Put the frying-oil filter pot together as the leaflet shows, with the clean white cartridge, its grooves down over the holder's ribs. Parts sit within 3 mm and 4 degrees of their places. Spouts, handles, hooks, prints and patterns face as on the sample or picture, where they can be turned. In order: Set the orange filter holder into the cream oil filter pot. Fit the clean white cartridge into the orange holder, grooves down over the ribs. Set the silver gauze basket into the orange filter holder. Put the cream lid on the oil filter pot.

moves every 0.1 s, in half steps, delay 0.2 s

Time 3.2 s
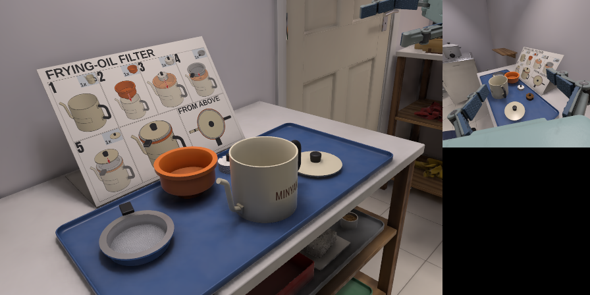C526 R576527432402516485482476595138e629459377

hold
R492502499497502497500
R479508500495504494500
R457516500490508488500
R438522498484514482500
R425528496482516476500
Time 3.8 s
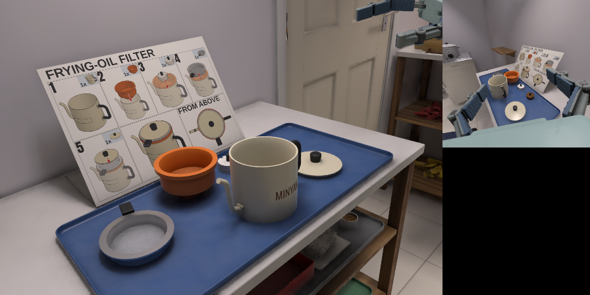C526 R571529432403520488484481597138e626457376

R420530493482516473500
R417532492482518470500
R414532489484518469500
R415534484485518471500
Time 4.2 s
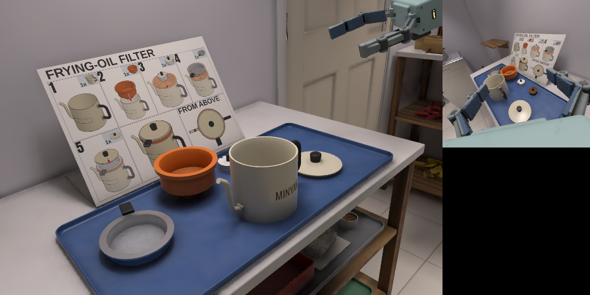C526 R557534431406534495492495600138e617452371

R415536484487518469500
R415536481488518471500
R411536479490518469500
R411538476491518468500
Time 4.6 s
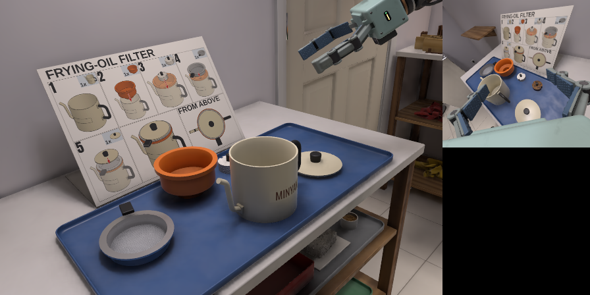C526 R538542429416554502506506600138e605447363

R408538473491518468500
R410540472492516470500
R407540472494516468500
R413540472496516471500
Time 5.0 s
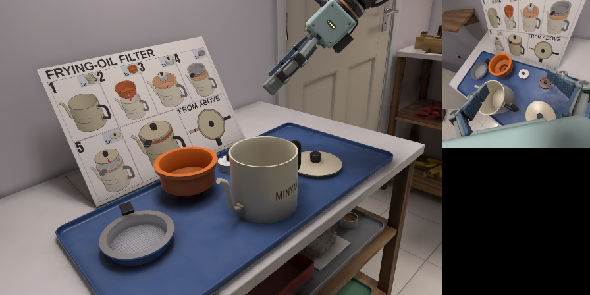C526 R515551423433574507522511597138e594445357

R416536472498514476500
R420536474497514479500
R420538474497514479500e430518523
R421540473499514477500e421522515
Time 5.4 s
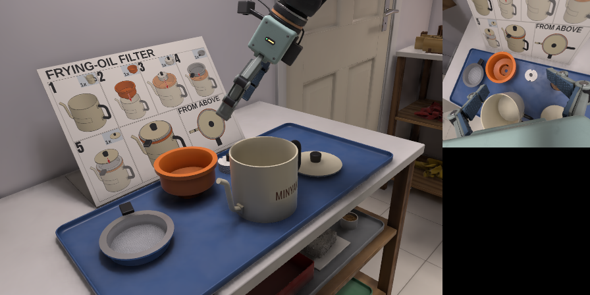C526 R497560417450586511534508594138e584447362

R421542473500512479500e409528507
R424542476500510482500e404532496
R440532483501508486500e419528488
R460522487501506492500e442520481
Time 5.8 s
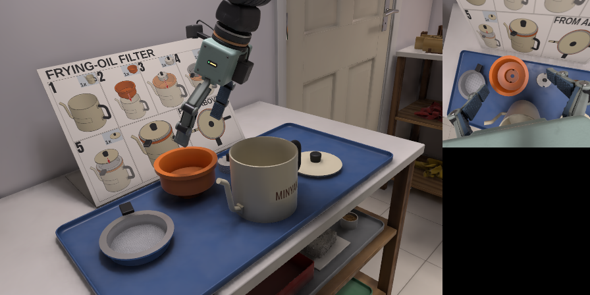C526 R482567413463592514542503591138e570451364

R482510492
hold
R501498502500500500500
hold
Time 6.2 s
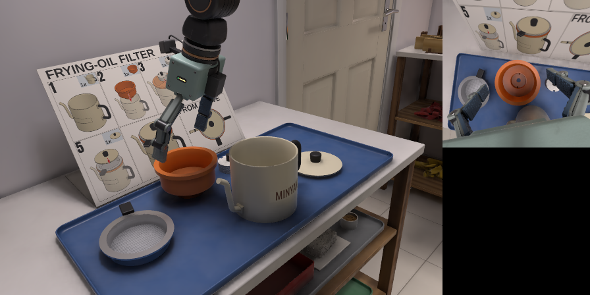C526 R474571411469594516546500589138e557456361

R500500500
R499502498
R502510496499500496500
R505518493496500493500
R505524493495500491500
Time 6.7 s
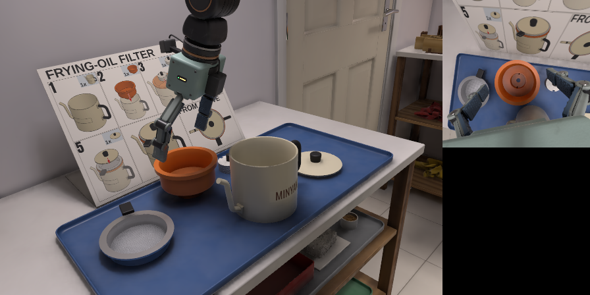C526 R474571411470594516546500589138e556456361

R506528495496500493500
R505534496498500494500e476514500
R502534499e474514494
R499528498e479510494
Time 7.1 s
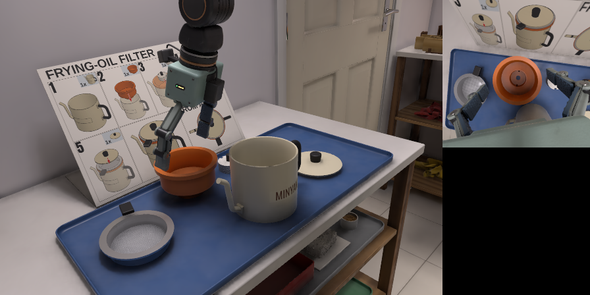C526 R476577409475596513546500589138e552459362

R500520500e486508496
R500510500e493504498
Re497502500
hold
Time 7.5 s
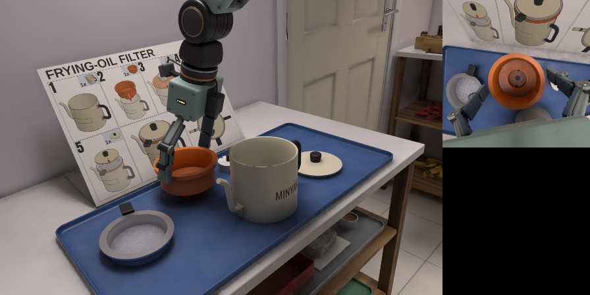C526 R475582409476596513546500589138e549460361

R501500502500500500483
hold
R500500500
hold
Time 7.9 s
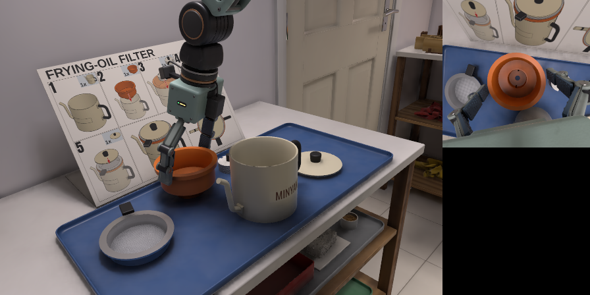C526 R476582409476596513546500589130e549461361

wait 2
R500498500
R501482502500498500490e504494489
R500464500500494500500e508488482
R499452498500486500500
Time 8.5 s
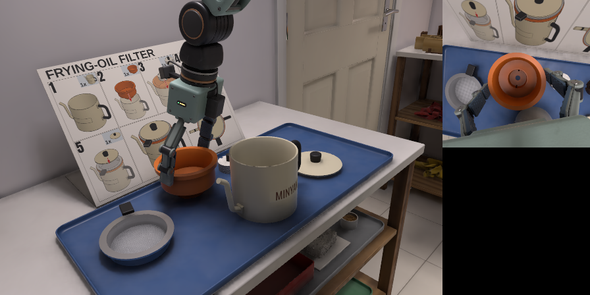C526 R476582409476596512545500589126e549460361

R500450500500476500500
R501456502500468500500
R504462502500462500500
R506466500498462501500
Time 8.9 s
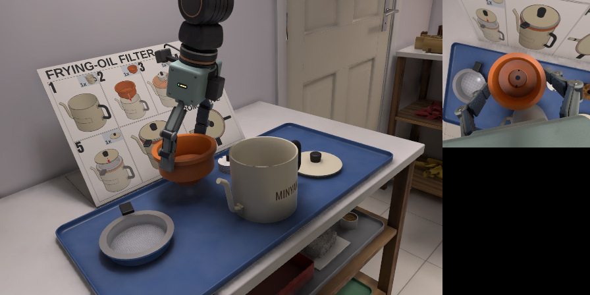C526 R476573409475596510536500593126e553458360

R508466503498462501500
R511468504500462500500
R512470505501462502500
R515470505501462502500
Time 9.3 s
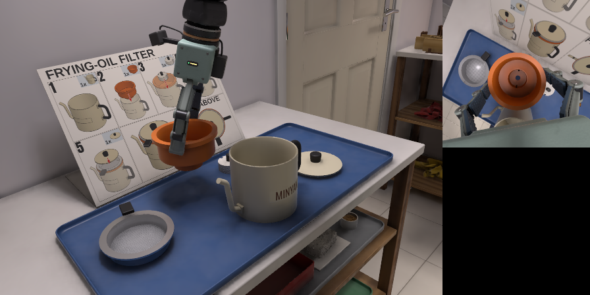C526 R477566410473596502508500600126e558456363

R518472506498462501500
R520474504500462500500
R521476506500462500500
R521476506500462500500
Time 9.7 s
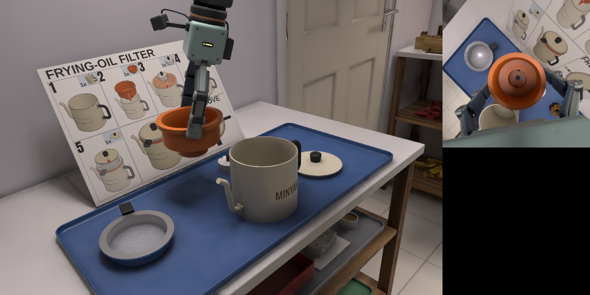C526 R481559411473596493476500597126e563455366

R523476509500462500500
R525478508500462500500
R525480508500462500500
R525482508500462500500
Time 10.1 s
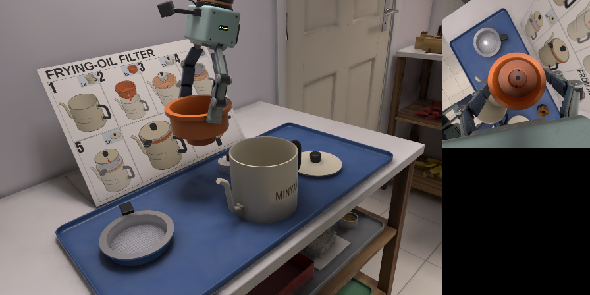C526 R486554412476596486449500586126e566455369

R526482509500462500500
R528482508500462500500
R529482506500462500500
R532482509500466500500
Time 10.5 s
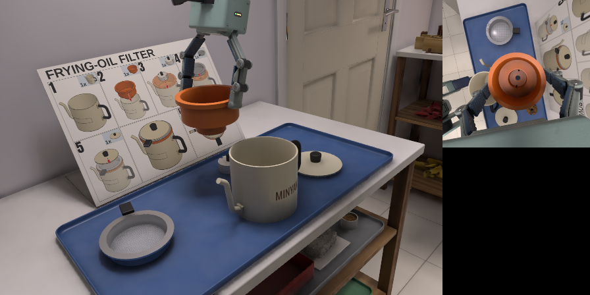C526 R491550414481596481429500570126e567455371

R536484511500472500500
R532494509500482500500
R522504507500490500500
R511506504499496498500
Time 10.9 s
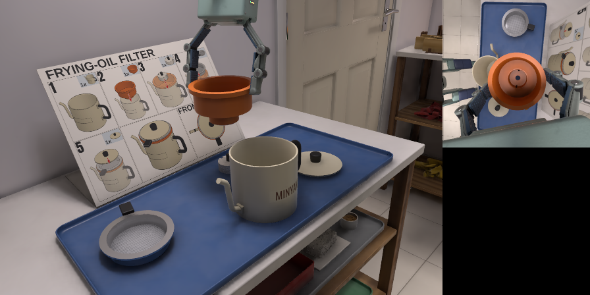C526 R498547415486596477413500550126e569456373

hold
hold
hold
R510502484
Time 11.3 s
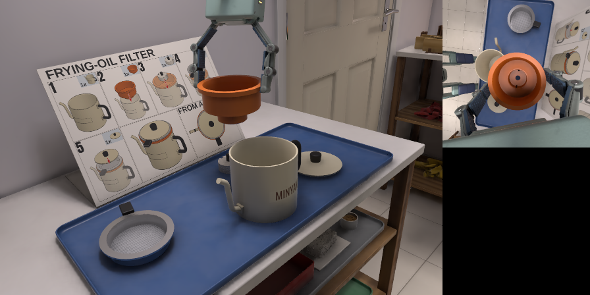C526 R501547416488596475411500546126e569456374

R518506463
R532508439
R540510421
R543512418
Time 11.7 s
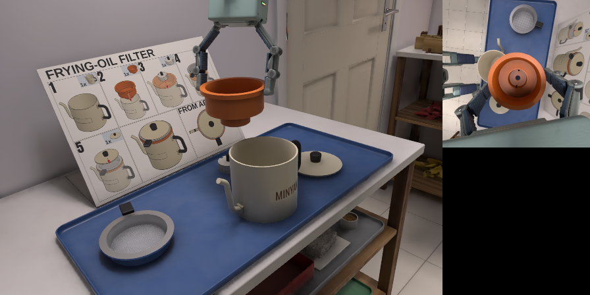C526 R504548411487596476411500546126e573452368

R540516424
R528528450
R513538475
R505540493
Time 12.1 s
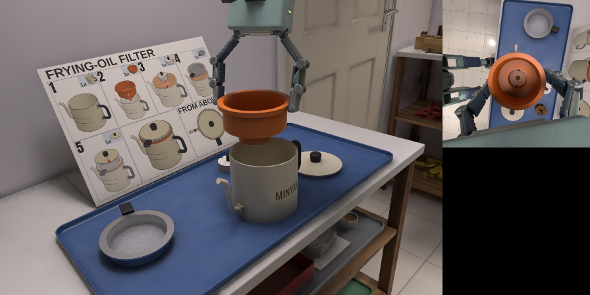C526 R512552394487596476411499546126e580447357

R502538499
R500536500502500499500
R500536500
R500540500
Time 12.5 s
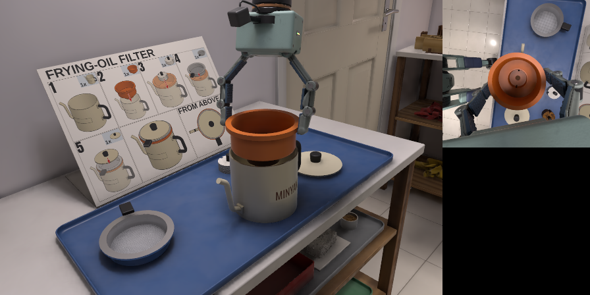C526 R513560393487596475411500546126e577448360

R500540500
R500532500
R500520500
R500508500e503502510
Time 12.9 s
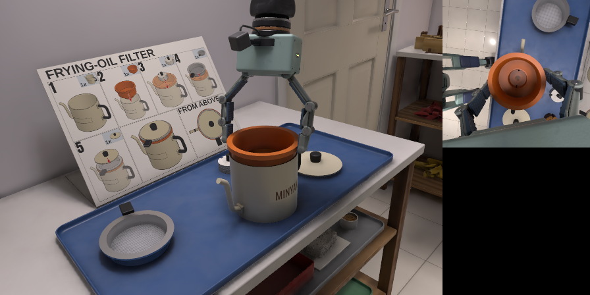C526 R513568393488596476411500546126e575449363

hold
hold
hold
R500500500500500500500
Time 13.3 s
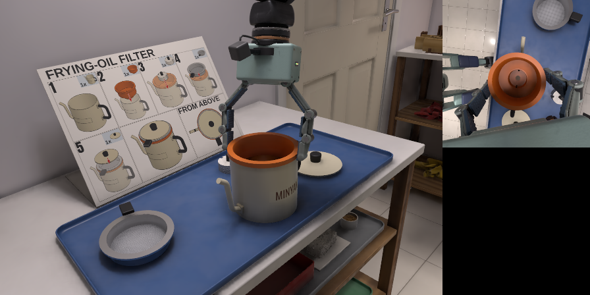C526 R513570393488596476411501546126e575450365

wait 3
R500500500500500500510
R500500500500500500504
hold
hold
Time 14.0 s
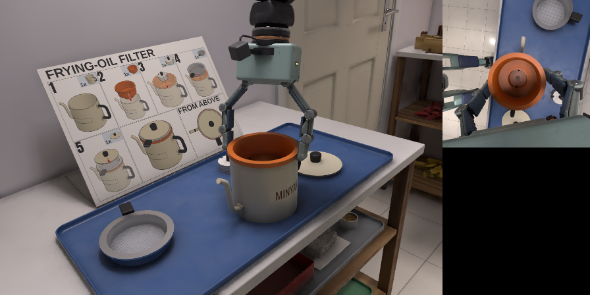C526 R513570393488596476411501546130e575450365

R500494500500500500504
R500478500501500502500
R497466505500502503500
R493464519498510501500
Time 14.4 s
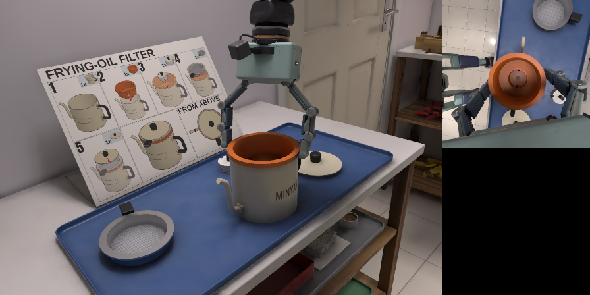C526 R513569393488596476411500546134e576449364

R489472533500518500494
R486482539500528500500
R484490537498534501488
R483492536498536501500
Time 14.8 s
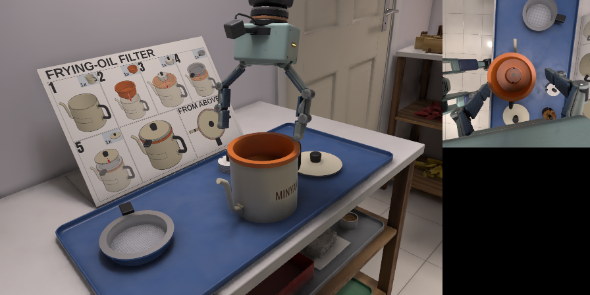C526 R511562398484596478418500557128e577449363

R486492533498538501492
R488492532498538501500
R488492532500538500493
R488494532500536500500
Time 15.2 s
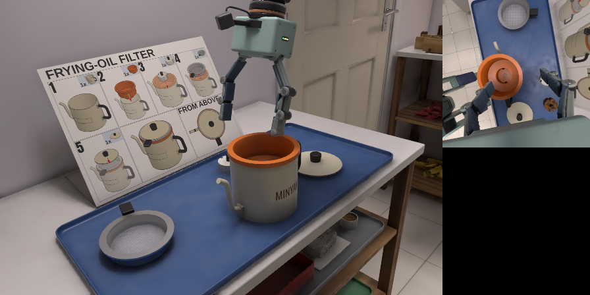C526 R508561405478596481434500576115e576449364

R486496530500536503492
R488496532500538503500
R488496532500538500492
R486498533500538500500
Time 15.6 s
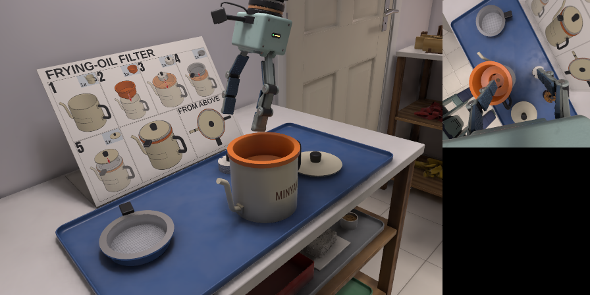C526 R505560412473595487458500591102e576450364

R488502532501536502493
R489504533501538502500
R489504530500538503492
R488508532500538503500
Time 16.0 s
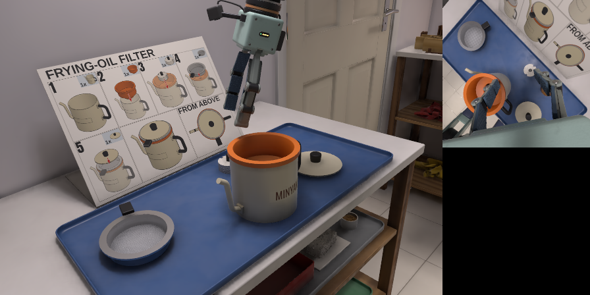C526 R502559420470595497489500599089e574450364

R488512529501536502492
R489516528500536500500
R490520525500538500493
R493526522501538502500
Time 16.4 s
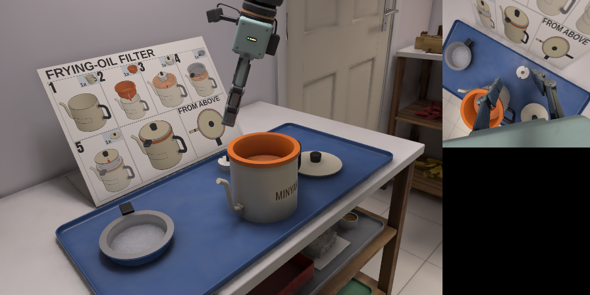C526 R500562426469595505517500599076e571451365

R493528517501538502492
R496530511501538502500
R498538507501536502493
R501544504501534502500
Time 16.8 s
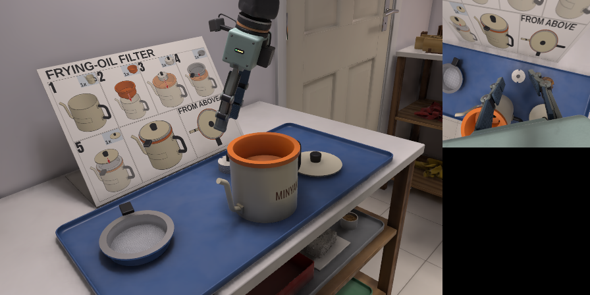C526 R498568430471594514544500590062e566453365

R500546503502530499500
R500544500502520499500
R500534500
R503516500500502500500
